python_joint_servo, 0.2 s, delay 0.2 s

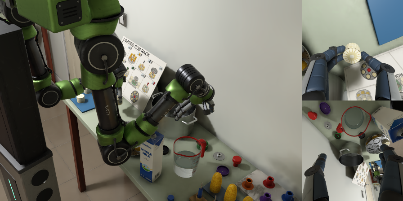R joints 26 -1 138 13 -94 -163, 445 -321 1167, 18 29 -94, -86 50 -1, 126, tips 0 -75 145, 12 74 147, -12 74 147. L joints -11 0 99 -35 -78 -120, 506 201 948, 1 1 -100, 67 74 1, 35, tips 0 26 145, 12 -25 146, -12 -26 146. Torso joints 785. Base. Camera -398 -859 1902, 61 55 -57, 69 -72 3
right.servo_j([0.462, -0.018, 2.413, 0.224, -1.639, -2.843])
right.gripper.move(0.126)
right.move_thumb(0.000, -0.075, 0.145)
right.move_index(0.012, 0.074, 0.147)
right.move_middle(-0.012, 0.074, 0.147)
left.servo_j([-0.195, 0.004, 1.733, -0.610, -1.368, -2.095])
left.gripper.move(0.035)
left.move_thumb(0.000, 0.026, 0.145)
left.move_index(0.012, -0.025, 0.146)
left.move_middle(-0.012, -0.026, 0.146)
torso.move(0.785)
base.move(0.000, 0.000, 0.000)

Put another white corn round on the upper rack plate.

right.servo_j([0.463, -0.018, 2.412, 0.226, -1.639, -2.843])
right.move_thumb(0.000, -0.076, 0.146)
left.servo_j([-0.483, 0.026, 1.776, -0.678, -1.591, -1.909])
left.gripper.move(0.020)
left.move_thumb(0.000, 0.014, 0.141)
left.move_index(0.012, -0.016, 0.143)
left.move_middle(-0.012, -0.016, 0.144)
